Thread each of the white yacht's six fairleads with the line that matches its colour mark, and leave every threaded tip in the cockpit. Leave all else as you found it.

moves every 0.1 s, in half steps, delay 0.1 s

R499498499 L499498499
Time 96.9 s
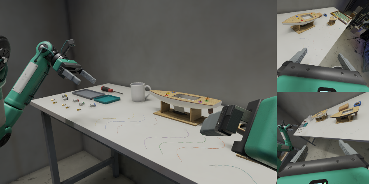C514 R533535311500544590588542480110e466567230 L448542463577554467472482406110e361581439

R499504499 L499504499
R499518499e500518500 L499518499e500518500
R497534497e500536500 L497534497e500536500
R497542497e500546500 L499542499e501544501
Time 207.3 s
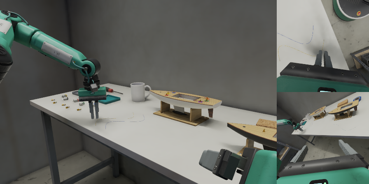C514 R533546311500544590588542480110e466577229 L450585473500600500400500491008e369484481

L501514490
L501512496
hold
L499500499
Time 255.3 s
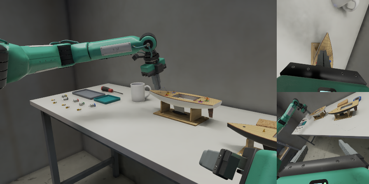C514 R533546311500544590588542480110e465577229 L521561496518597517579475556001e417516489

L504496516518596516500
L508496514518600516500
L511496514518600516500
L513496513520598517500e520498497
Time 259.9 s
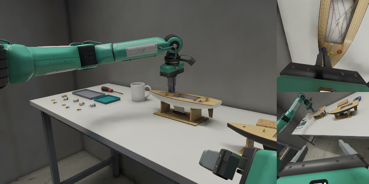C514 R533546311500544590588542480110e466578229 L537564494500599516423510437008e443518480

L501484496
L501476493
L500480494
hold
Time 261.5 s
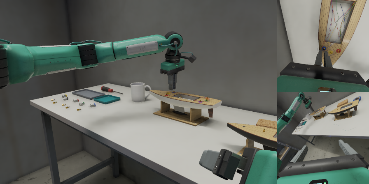C514 R533546311500544590588542480110e466578229 L538561494500599516423510437008e444517480

hold
L500490500499484496518
L501484501497464494500
L503486503496442493500
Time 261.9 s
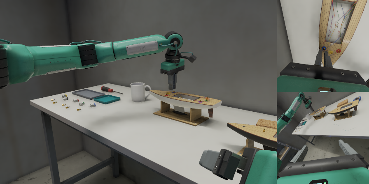C514 R533546311500544590588542480110e466578229 L538560494501599515426511433018e444517480

L503494503494428491500
L504498504494422489500
L503498506496420490500
L503498506494418491500
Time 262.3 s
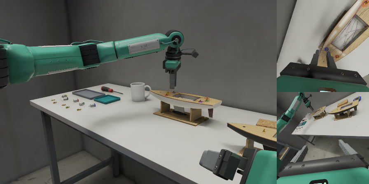C514 R533546311500544590588542480110e466578229 L539559495500599511468511406026e446517479

L503498506493420493500
L503498506494420494500e514494492
L503498506494420494500
L504498504496420496500
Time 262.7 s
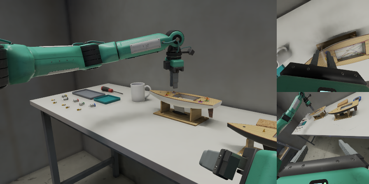C514 R533546311500544590588542480110e466578229 L540560497500600507528506404026e448517478

L504498504494420497500
L503498506494424497500
L501498504496432499500
L500498503497450500500
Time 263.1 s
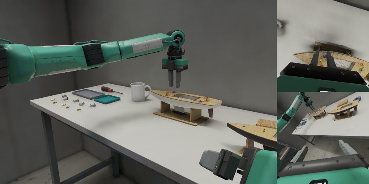C514 R533546311500544590588542480110e466578229 L541560498500600502577501436026e450517476

L500496500499470499500
L499496499500486500500
hold
L499498499500500500500
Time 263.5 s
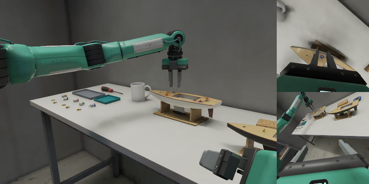C514 R533546311500544590588542480110e466578229 L542560499500600500591500458026e451517476

hold
L496498499500500500483
L494500503
L493504507501502499500
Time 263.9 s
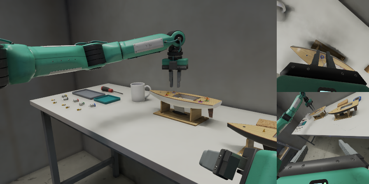C514 R533546311500544590588542480110e466578229 L542560499499600500591501458011e451517475

L491508508
L490508507499502499500
L494504503499502499500
hold
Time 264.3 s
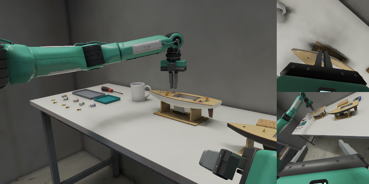C514 R533546311500544590588542480110e466578229 L540562501500600500590500457008e450518476

hold
hold
L499496499500500500492
hold
L497498497
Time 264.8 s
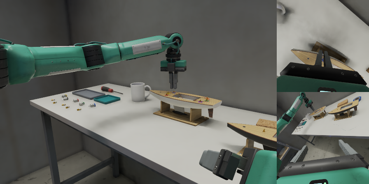C514 R533546311500544590588542480110e466578229 L540562501500600500590500456000e450518476

hold
L497496497500500500509
hold
hold
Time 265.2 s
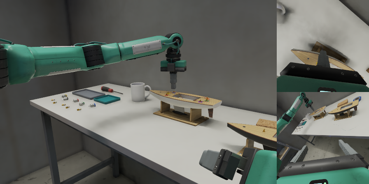C514 R533546311500544590588542480110e466578229 L540562501500600500590500456002e450518476

hold
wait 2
L499510499
L497520497
L497526497
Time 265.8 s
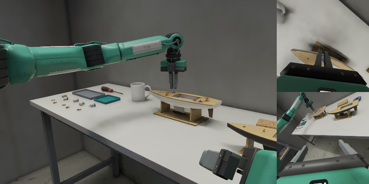C514 R533546311500544590588542480110e466578229 L540563501500600500590500456008e450518476

L497524497
L497524497
L497520497
hold
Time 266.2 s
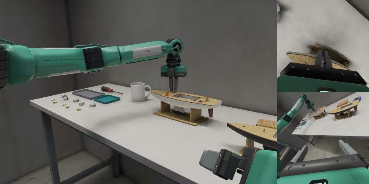C514 R533546311500544590588542480110e466578229 L540569501500600500590500456008e449521476

L499502499
hold
L497496497501500499497
hold
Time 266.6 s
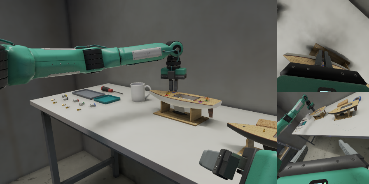C514 R533546311500544590588542480110e466578229 L540571501500600500590500456008e449521476

L497496500500500500500
L499498499
hold
hold
